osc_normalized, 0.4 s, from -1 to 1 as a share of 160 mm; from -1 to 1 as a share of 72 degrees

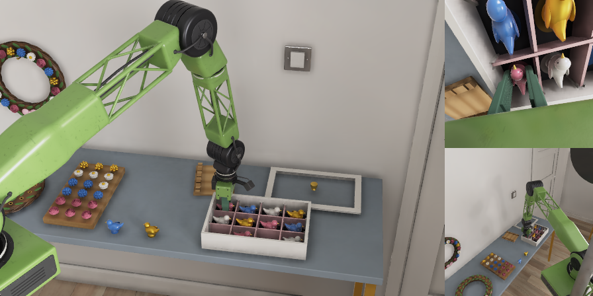R 857 -80 20, 0 0 -100, -89 -45 0, 25. Base. Camera -399 -1047 1339, 65 51 -56, 61 -80 -2

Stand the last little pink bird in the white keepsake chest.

[0.000, 0.000, 0.000, 0.000, 0.000, 0.000, 0.23, 0.000, 0.000, 0.000]
